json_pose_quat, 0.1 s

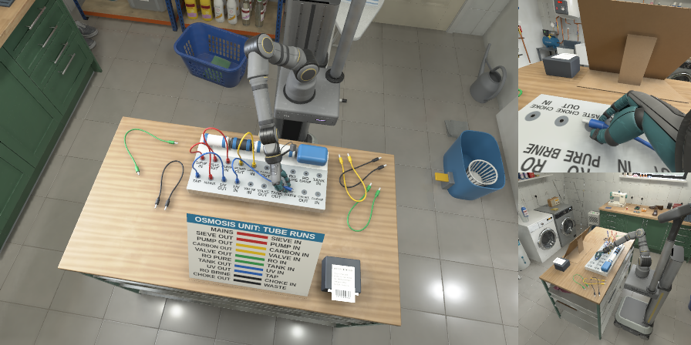R 555 -6 57, 15 59 -79, 97 -25 0, 8, tips 14 25 105, 13 54 106, 6 37 62. Base. Camera 1078 -64 1191, -45 -5 -89, -14 99 2
{"arm": {"position": [0.555, -0.006, 0.057], "rotation": [0.199, -0.748, -0.579, -0.256], "gripper": 0.008, "thumb": [0.014, 0.025, 0.105], "index": [0.013, 0.054, 0.106], "middle": [0.006, 0.037, 0.062]}, "base": [0.000, 0.000, 0.000]}

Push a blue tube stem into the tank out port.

{"arm": {"position": [0.556, -0.006, 0.056], "gripper": 0.000, "thumb": [0.013, 0.031, 0.105], "index": [0.013, 0.048, 0.106]}}
